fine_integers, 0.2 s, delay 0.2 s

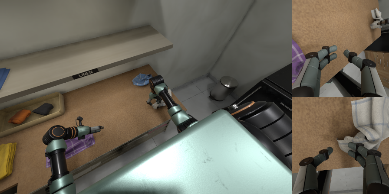R 478 -301 871, 0 -2 -100, -7 -100 2, 37, tips 0 -28 145, 12 27 146, -12 27 146. L 460 113 901, 11 -63 -77, -37 -74 55, 16, tips 0 17 145, 12 -16 146, -12 -16 147. Base. Head -28 55. Camera 117 -34 1586, 50 -27 -82, -47 -88 0
47751,-30101,87147,31203,-1082,37,3743,0,-2772,14511,1151,2695,14637,-1151,2667,14631,46027,11341,90056,24356,-4234,3067,1573,0,1690,14527,1151,-1586,14621,-1152,-1600,14657,0,0,0,-4900,9611

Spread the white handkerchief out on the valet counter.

47670,-29887,85976,31148,-2185,-24,3919,0,-2869,14504,1151,2759,14678,-1151,2778,14624,46021,11323,90063,24359,-4235,3068,1629,0,1736,14542,1151,-1620,14632,-1151,-1633,14630,-5,11,-1,-4881,9601
